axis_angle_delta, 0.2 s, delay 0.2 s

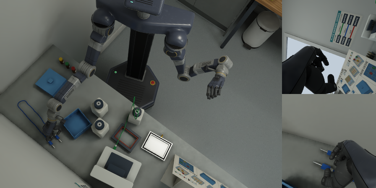R 708 -328 31, 18 33 -93, 87 -48 0, 14, tips 17 26 106, 17 67 107, 6 43 74, -10 40 66, -21 39 59. L 309 498 332, 82 22 -52, -55 55 -63, 14, tips 17 -26 107, 18 -67 108, 6 -43 74, -10 -40 66, -21 -39 60. Base. Camera 888 106 1652, -35 0 -94, -26 96 10

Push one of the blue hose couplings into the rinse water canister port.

right position: -0.1 -0.1 -0.2; rotation: -0.03 -0.16 -0.99 0.3; gripper: 1.4; thumb: 0.0 0.0 0.0; index: -0.1 0.0 0.0; middle: 0.0 0.0 0.0; ring: 0.0 0.0 0.0
left position: 0.0 0.0 0.0; gripper: 1.4; thumb: 0.0 0.0 0.0; index: -0.1 -0.1 0.0; middle: 0.0 0.0 0.0; ring: 0.0 0.0 0.0; little: 0.0 0.0 0.0
base: 0.0 0.0 0.0
